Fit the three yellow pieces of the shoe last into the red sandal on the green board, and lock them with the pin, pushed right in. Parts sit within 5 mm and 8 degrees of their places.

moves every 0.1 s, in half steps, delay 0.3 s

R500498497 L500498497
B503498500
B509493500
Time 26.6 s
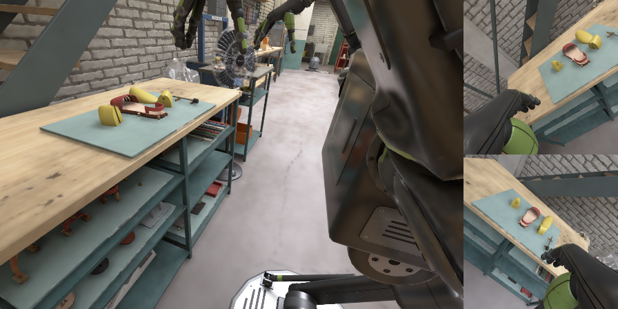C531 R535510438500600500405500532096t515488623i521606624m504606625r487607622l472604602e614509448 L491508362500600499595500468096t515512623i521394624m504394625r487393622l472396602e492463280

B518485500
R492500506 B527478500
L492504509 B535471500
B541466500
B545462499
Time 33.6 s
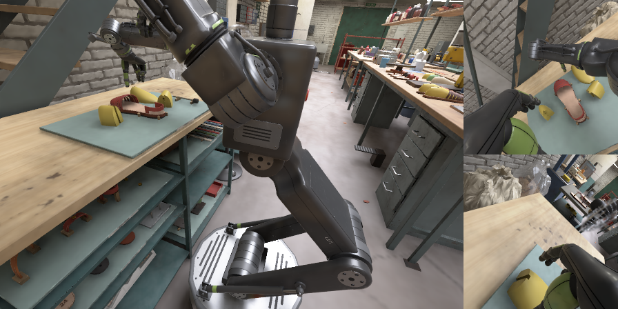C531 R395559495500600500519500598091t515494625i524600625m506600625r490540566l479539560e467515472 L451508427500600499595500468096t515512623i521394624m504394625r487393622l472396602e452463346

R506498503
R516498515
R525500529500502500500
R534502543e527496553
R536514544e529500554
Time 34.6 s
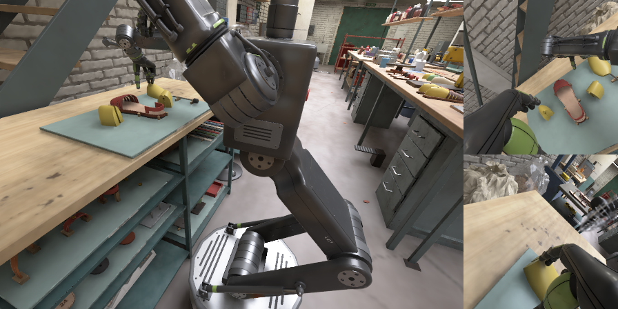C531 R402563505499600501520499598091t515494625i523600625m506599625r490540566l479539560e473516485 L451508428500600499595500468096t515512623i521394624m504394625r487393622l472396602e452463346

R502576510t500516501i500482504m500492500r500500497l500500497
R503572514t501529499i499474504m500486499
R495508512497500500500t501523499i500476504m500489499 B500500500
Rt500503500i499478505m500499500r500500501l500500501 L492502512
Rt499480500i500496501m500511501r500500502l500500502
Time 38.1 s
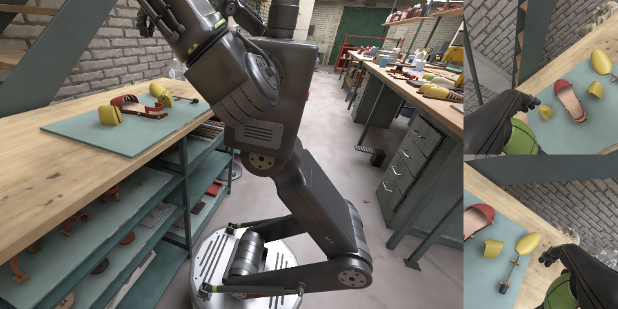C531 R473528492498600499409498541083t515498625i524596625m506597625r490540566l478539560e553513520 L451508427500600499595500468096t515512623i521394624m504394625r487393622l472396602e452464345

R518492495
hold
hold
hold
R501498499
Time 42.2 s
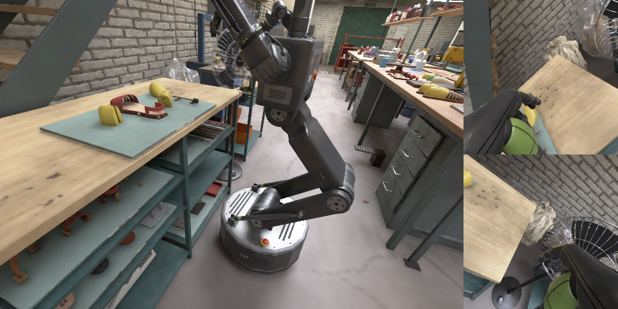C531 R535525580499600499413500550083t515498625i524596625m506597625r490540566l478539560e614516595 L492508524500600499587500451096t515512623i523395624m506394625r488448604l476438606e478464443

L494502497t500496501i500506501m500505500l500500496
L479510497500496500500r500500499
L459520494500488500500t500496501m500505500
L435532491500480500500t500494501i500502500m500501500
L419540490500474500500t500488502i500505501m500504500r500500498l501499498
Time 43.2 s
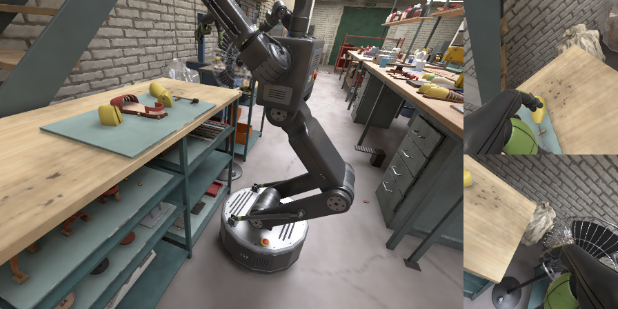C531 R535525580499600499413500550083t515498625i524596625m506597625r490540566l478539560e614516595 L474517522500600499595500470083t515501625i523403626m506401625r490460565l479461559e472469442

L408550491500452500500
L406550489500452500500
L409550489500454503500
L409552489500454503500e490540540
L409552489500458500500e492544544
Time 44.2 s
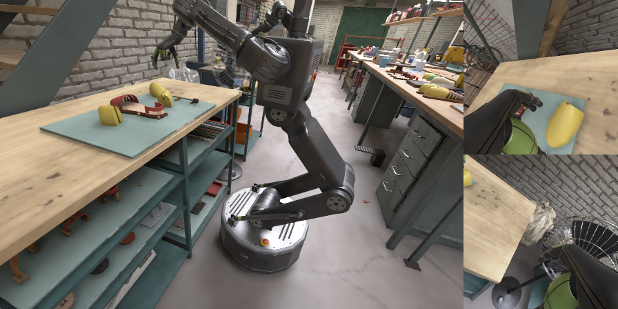C531 R535525581499600499413500550083t515498625i524596625m506597625r490540566l478539560e614516595 L420548518501600498584500555090t515506624i524401626m506400625r490460566l479461560e463493461

L481534496
L494516497
L500504497500500500500
hold
hold
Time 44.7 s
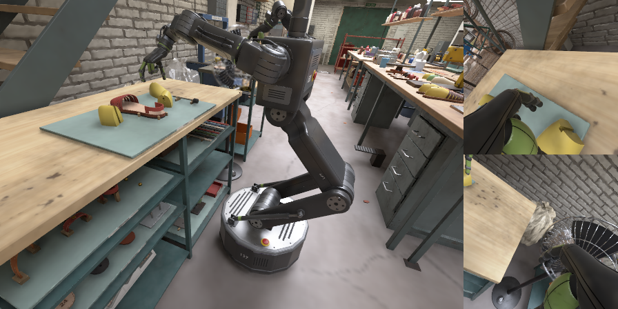C531 R535525581499600499413500550083t515498625i524596625m506597625r490540566l478539560e614516595 L408560517500600499576500565090t515506624i524401626m506400625r490460566l479461560e463503466

hold
hold
L503496494
L501494493
hold
hold
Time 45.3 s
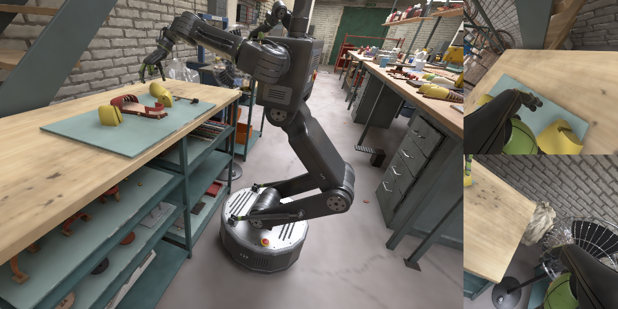C531 R535525581499600499413500550083t515498625i524596625m506597625r490540566l478539560e614516595 L408561517500600499576501565090t515506624i524401626m506400625r490460566l479461560e463504466

L503498500
L510502504
L516508509
L513526507503502500500
L504542501t500495500i500504500m500505500e497512503
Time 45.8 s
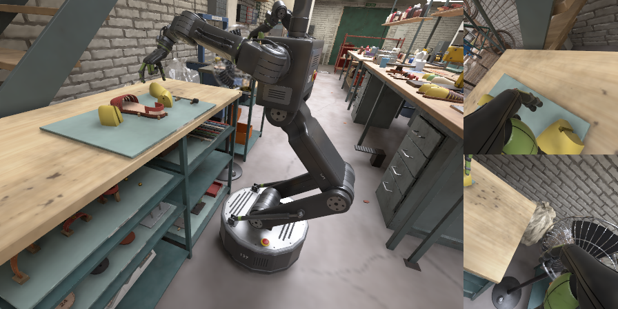C531 R535525581499600499413500550083t515498625i524596625m506597625r490540566l478539560e614516595 L408560517500600499576501565090t515506624i524401626m506400625r490460566l479461560e462503466

L500548497500500500500
L501544496t500499500i500499500m501500500
L501536496t500491501i500504500m500504500r500500499l500500499
L501526496t500495500i500504500m500505500r499500500l501500500
L501512499t500497500i500504500m500505500r500500501
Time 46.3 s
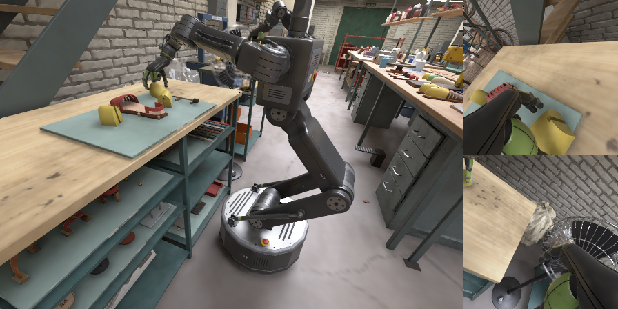C531 R535525581499600499413500550083t515498625i524596625m506597625r490540566l478539560e614516595 L410570519501600499576500565082t515501624i524405626m506405625r490460566l479461560e462506467

Lt500499499i500503500m500505500r500500501
Lt500497500i500504500m500505500
Lm500505500
Lt500496500i500504500m500505500
Lt500501500i500504500m500501500
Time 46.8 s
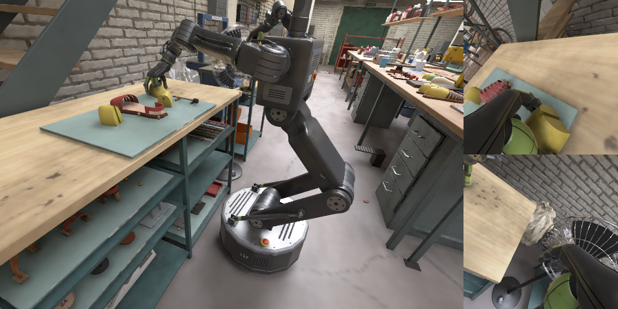C531 R535525581499600499413500550083t515498625i524596625m506597625r490540566l478539560e615516595 L410575519501600499576500565071t515496625i524409626m506410625r490460567l479461560e462509467

Li500504500
Li500499500
Lt500484500i499505500m500507499r500500498l500500499
Lt501469496i499513499m500514497r500500497l500500497
Lt502459492i499519498m500520496r500500497
Li499519498r500500497l501500497
L500486497t503461491i498521497m499522495r500500497l501499497
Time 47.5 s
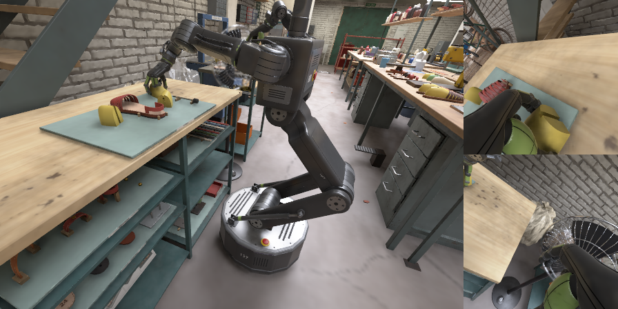C531 R535525581499600499413500550083t515498625i524596625m506597625r490540566l478539560e615516595 L410575519501600499576500565065t515494625i523414626m506414625r490460566l479461559e462509467

L500470497r500500497
L501446493501504501500r500500497l500500498
L504426490501510501500r500499497l500500498
L504420481501526501500
L505424472501544501500
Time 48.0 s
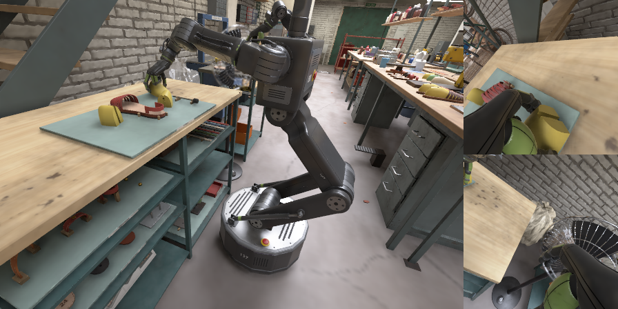C531 R534525581499600499413500550083t515498625i524596625m506597625r490540566l478539560e614516595 L410571519501600499576500565062t515492624i523415625m506415625r490460561l479460555e462508467

L508436456504554501500m500521495r500499498l500499498
L512446449506560503500
L513458441504564501500
L513468441506564500500t502460491r499499499l500499499e495486376
L512476443506564500500e501500378
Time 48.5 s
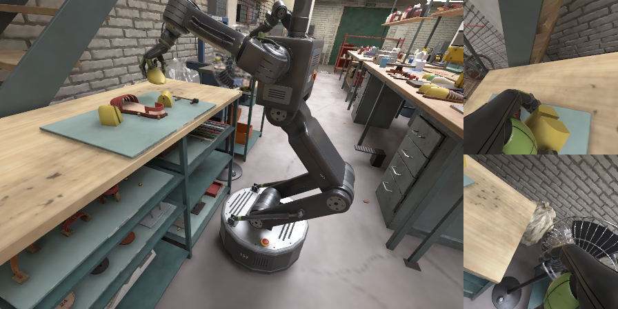C531 R535525581499600499413500550083t515498625i524596625m506597625r490540566l478539560e615516595 L411552511499600502594500534062t516492624i523415625m506415625r490459557l479460552e458494449

L512482443506564500500e505514382
L512484443504562498500
L512488443504562498500
L512492443504564498500
L509494443506564497500
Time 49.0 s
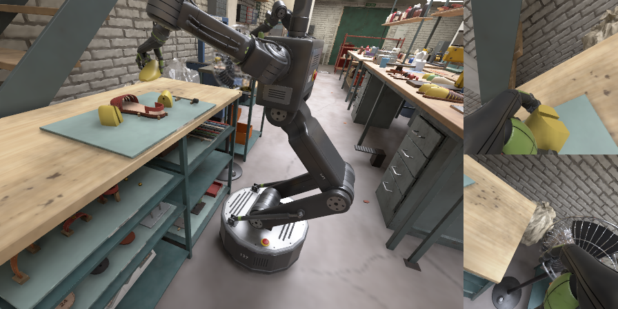C531 R535525581499600499413500550083t515498625i524596625m506597625r490540566l478539560e615516595 L415546496502600507596500473062t515492624i523415625m506415625r490458556l478458551e457491414

L511494444504564496500
L512498446503564497500
L512500446503564497500
L511502444503564497500e508526477
L512502443501564496500e504520487
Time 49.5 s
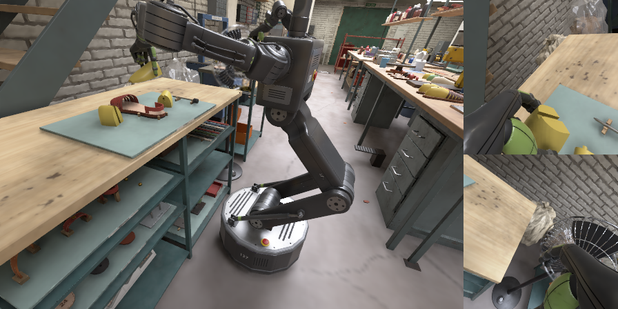C531 R535525580499600499413500550083t515498625i524596625m506597625r490540566l478539560e615516595 L418544481510599509565501424062t515492624i523415625m506415625r490458556l478458551e461502391

L513502444501564496500e497514500
L513506441501566496500e495512506
L516510439500566494500t501460491r500499500
L517514437500562494500
L516520439498558496500
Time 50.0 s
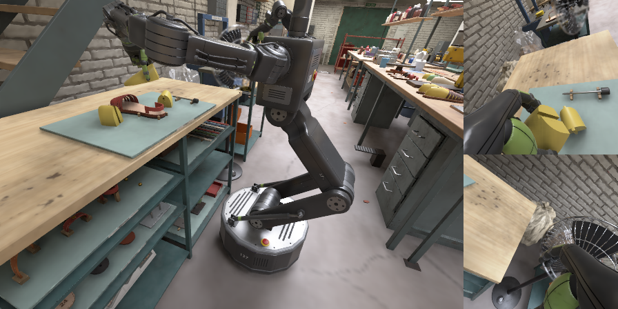C531 R535525580499600499413500550083t515498625i524596625m506597625r490540566l478539560e615516595 L421545466517598503510502401062t515492624i523415625m506415625r490458556l478458551e463510385

L513526444498548496500
L511530456497536497500
L509530473497522500500
L505528488499510501500
L503518494500504500500
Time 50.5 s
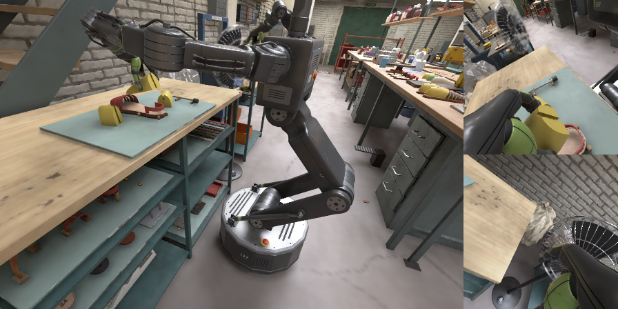C531 R534525580499600499413500550083t515498625i524596625m506597625r490540566l478539560e615516595 L425551450521598494460503408062t514492624i523416625m506415625r490457556l478458551e461513388

hold
hold
hold
hold
L501496501
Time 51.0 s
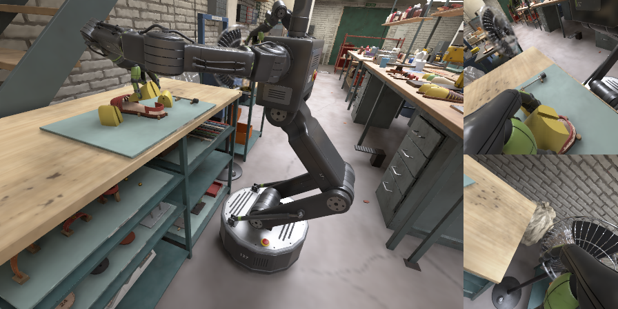C531 R535525580499600499413500550083t515498625i524596625m506597625r490540566l478539560e615516595 L426557447521597492453503412062t514492624i523416625m506415625r490457556l478458551e461516388

hold
L501496501
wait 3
L490508507499498499500e491494516
L478518515497498497500t504460492i500520498
L467524521497498500500
L464526521500498506500
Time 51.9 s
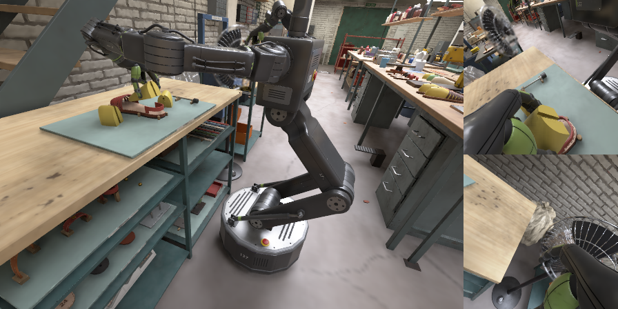C531 R535525580499600499413500550083t515498625i524596625m506597625r490540566l478539560e615516595 L426557447521597492453503412062t514492624i523416625m506415625r490457556l478458551e460516388

L465526517505500515500
L467524513508500524500
L472522510511500526500
L478520507511500526500
L480516506508500521500
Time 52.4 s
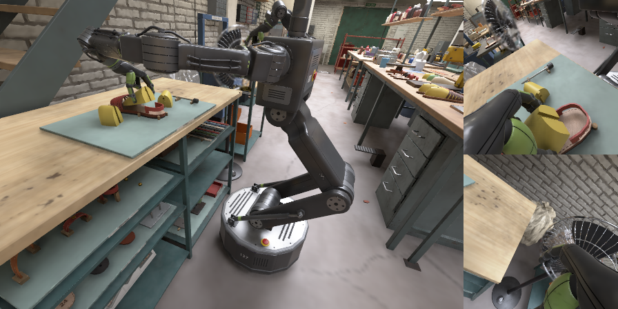C531 R534525580499600499413500550083t515498625i524596625m506597625r490540566l478539560e615516595 L417564452517598492454501411062t515493624i524416625m506415625r490457556l478458551e456517396

L483510506506500514500
L485504508503500508500
L486500506
L486498506
L487498505
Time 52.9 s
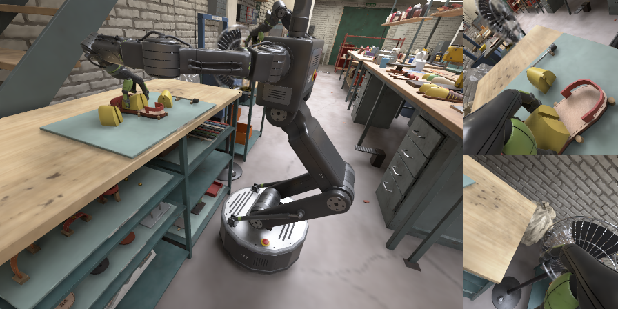C531 R535525580499600499413500550083t515498625i524596625m506597625r490540566l478539560e615516595 L409570455497600500454499411062t515493624i524416625m506415625r490457556l478458551e457519394

L492498503
hold
hold
hold
hold
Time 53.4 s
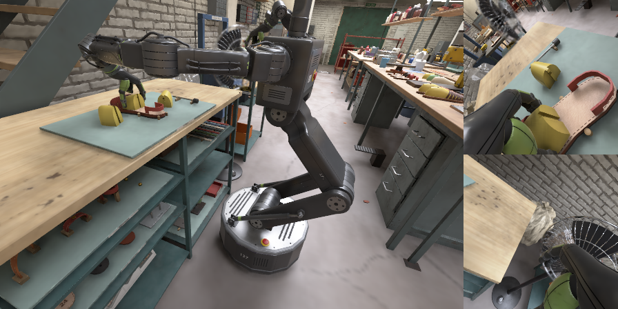C531 R534525580499600499413500550083t515498625i524596625m506597625r490540566l478539560e615516595 L406570457496600500454499411062t515493625i525416625m506415625r490457556l478458551e456520397

L501498499t503469495i498515499m499516497
Lt501489500i499505500m500506500
Lt500501500i500499500m500499500
Lt500503500i501497500m500497500
Lt500504500i500495500m500495500
Lt500508500i500491500m500492500r500502503l500501504
Lt500504500i499496500m500495500r500503504l500501503
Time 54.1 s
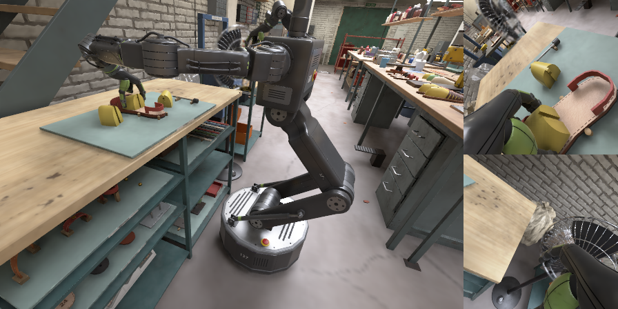C531 R535525580499600499413500550083t515498625i524596625m506597625r490540566l478539560e615516595 L406570457496600500454499411065t515494625i524415626m507414626r490457556l478458551e456520397

Lt499500500i499500500m500499500r500502506l501502505
Lt500497500m500502500l500500503
Ll500500503
Lr500500502l500500503
Lt500499500r500500502l500500502
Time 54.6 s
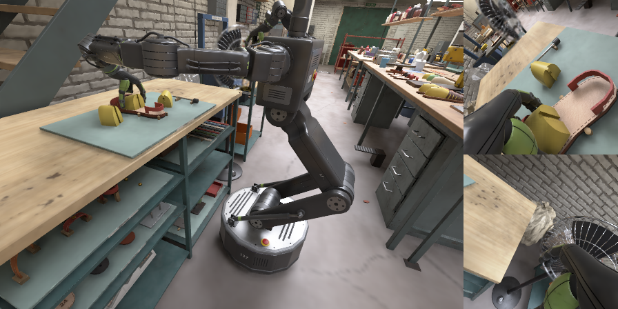C531 R535525580499600499413500550083t515498625i524596625m506597625r490540566l478539560e615516595 L405570456496600500454499411077t515500625i524408626m507407626r490460561l478460555e456520397

L501496499t500502500i500497500m500497500r500500502l501500501
L501482499r500500502l501500501e504486498
L503464497t500496500i500504500m500505500l501501501
L501444490500494500500t500496500i500504500m500505500
L499432475501486499500t500496500m500505500
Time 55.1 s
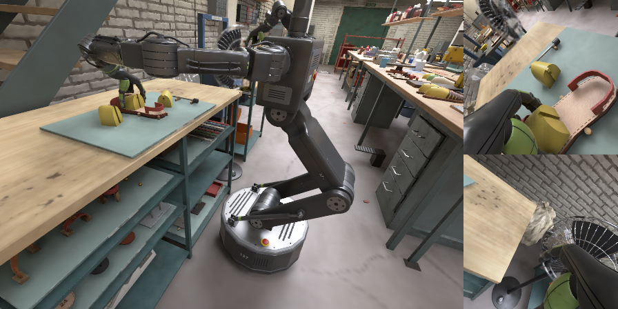C531 R535525580499600499413500550083t515498625i524596625m506597625r490540566l478539560e615516595 L405570456496600500454499411077t515499625i524407626m507407626r490460565l478460558e456520397

L494440448501476499500t500499500i500499500m500500499
L490456425500468497500t500491500i500504500m500505499r500500499l500500499
L488476416501464496500t500497500i500503500m500502500r500500501l500500501e531492446
L487490414501466496500t500489500i500505500m500506500r500500499l500500499
L488502418500470497500t500502500i500501500m500499501r500500501l500500501
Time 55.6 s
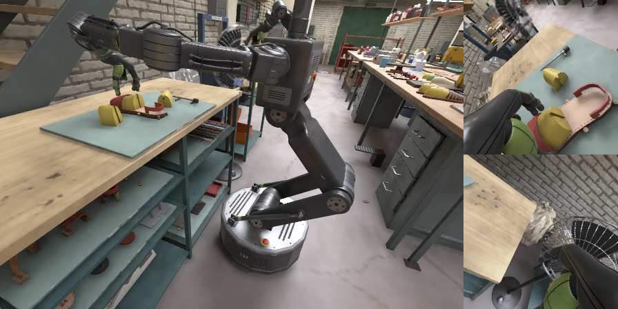C531 R535525580499600499413500550083t515498625i524596625m506597625r490540566l478539560e614517596 L404556448497600500467499406069t515495625i524410626m507412625r490460566l479461559e458515393

L489510424500474497500m500499500
L492514441500482500500
L496516461500490500500
L498508482
L500502494
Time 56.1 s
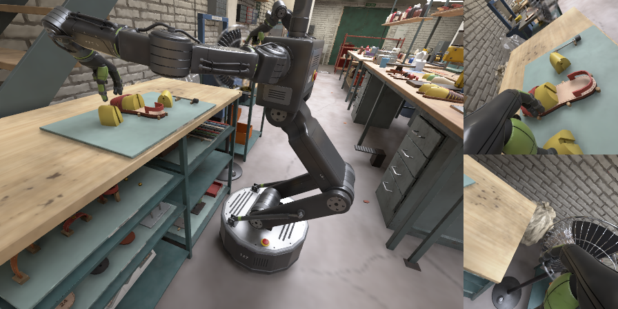C531 R535525580499600499413500550083t515498625i524596625m506597625r490540566l478539560e615516595 L401555426500600501495501400062t515491625i524414626m507414625r490460566l478461560e465515380

hold
hold
L500512503t500496500i500504500m500505500
L499526504497500500500
L499534504t500496500i500504500m500505500
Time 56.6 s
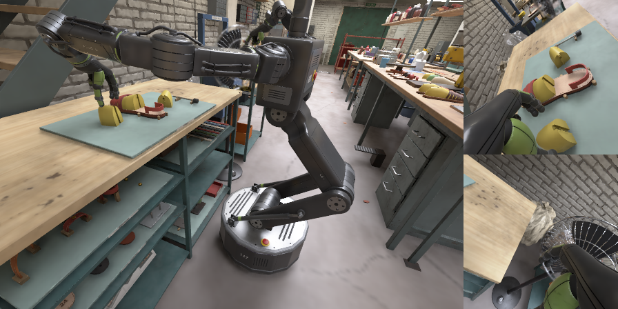C531 R535525580499600499413500550083t515498625i524596625m506597625r490540566l478539560e615516595 L400557423500600501497501400063t515492625i524414626m507414625r490460566l478461560e467516378

L500536503t499500500i500500499m500501500
L500532503t500493499i500503499m500503499r500500499l501500499
L501524501t500496500i500505500m500505500l501500500
L501512501500500500500t500496500
L501502499t500496500i500504500m500504500
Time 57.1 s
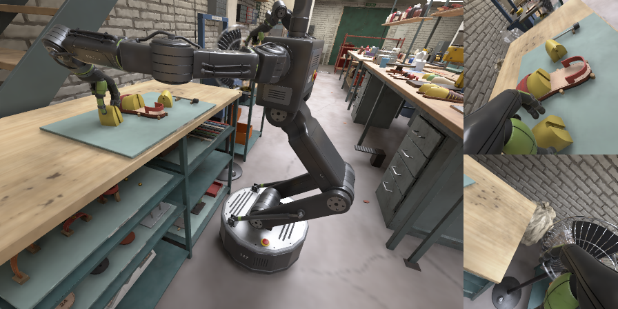C531 R535525580499600499413500550083t515498625i524596625m506597625r490540566l478539560e614516595 L400566423500600499497499400053t515488624i524419625m507420625r490460566l479461560e466519378

Li500505500m500505500
Lt500496500i500505500
Lt500499500i500499500m499500500
Lt500489499i500503500m500503499r500500499l500500499
Lt501479496i499508499m500508498r500500497l500500497
